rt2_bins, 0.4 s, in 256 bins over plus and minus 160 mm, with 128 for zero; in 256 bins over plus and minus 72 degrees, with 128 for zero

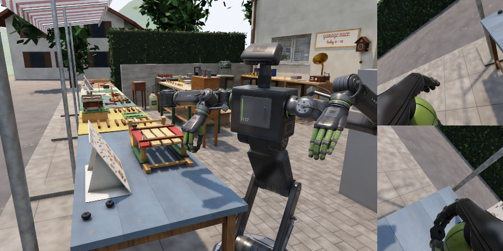R 462 -71 230, 0 -1 -100, 100 -4 0, 24, tips 15 26 124, 24 64 126, 7 65 125, -10 42 56, -22 42 51. L 382 385 311, 0 -1 -100, -100 9 0, 96, tips 15 12 123, 21 -106 124, 4 -106 125, -13 -107 122, -28 -104 102. Base. Camera 1231 594 592, -72 -65 -25, -67 74 0

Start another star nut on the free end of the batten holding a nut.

0 128 128 128 128 128 128 229 128 128 128 128 128 128 128 128 128 128 128 128 128 128 128 128 128 128 128 128 128 0 128 128 128 128 128 128 128 128 128 128 128 128 128 128 128 136 128 113
